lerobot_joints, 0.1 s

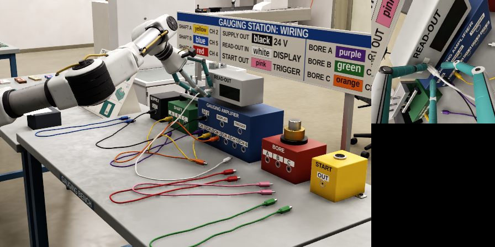R joints 123 40 -90 80 -104 65 36, 841 -136 1054, 74 12 -66, -66 -11 -75, 37, tips 0 -21 198, 23 13 200, -23 13 199. Torso joints 185. Base. Camera 98 -1699 1447, 38 88 -28, 92 -39 -1
{"j1.pos": 123.1, "j2.pos": 39.7, "j3.pos": -90.0, "j4.pos": 80.4, "j5.pos": -103.7, "j6.pos": 64.6, "j7.pos": 35.6, "grip.pos": 21, "thumb_x.pos": 0.0, "thumb_y.pos": -21.4, "thumb_z.pos": 198.1, "index_x.pos": 23.2, "index_y.pos": 13.4, "index_z.pos": 199.5, "middle_x.pos": -23.4, "middle_y.pos": 13.1, "middle_z.pos": 199.1, "t1.pos": 184.6, "forward.pos": 0.0, "left.pos": 0.0, "turn_left.pos": 0.0}

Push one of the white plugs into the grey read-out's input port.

{"j1.pos": 123.1, "j2.pos": 39.6, "j3.pos": -89.9, "j4.pos": 80.2, "j5.pos": -103.8, "j6.pos": 64.5, "j7.pos": 35.6, "grip.pos": 26, "thumb_x.pos": 0.0, "thumb_y.pos": -32.5, "thumb_z.pos": 200.0, "index_x.pos": 23.9, "index_y.pos": 13.9, "index_z.pos": 199.5, "middle_x.pos": -24.2, "middle_y.pos": 13.6, "middle_z.pos": 199.1, "t1.pos": 184.7, "forward.pos": 0.1, "left.pos": -0.1, "turn_left.pos": 0.0}
